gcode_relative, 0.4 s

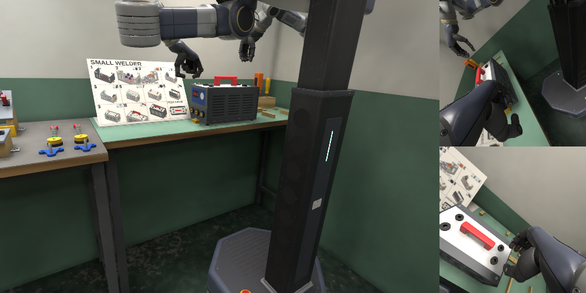R 390 -107 1120, -2 -1 -100, 100 4 -2, 34, tips 15 22 124, 21 71 125, 4 72 125, -12 72 121, -27 74 109. L 282 257 1031, 0 0 -100, 0 100 0, 16, tips 17 -25 106, 17 -69 107, 7 -43 74, -10 -41 66, -21 -39 60. Base. Camera -568 678 1104, 78 -53 -34, -55 -84 5

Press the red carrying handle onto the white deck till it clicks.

T1 G91 G1 X-3.0 Y-9.1 Z5.9 A0.0 B0.0 C0.0 S34.9
T2 G91 G1 X0.4 Y0.2 Z-0.2 A0.0 B0.0 C0.0 S16.1
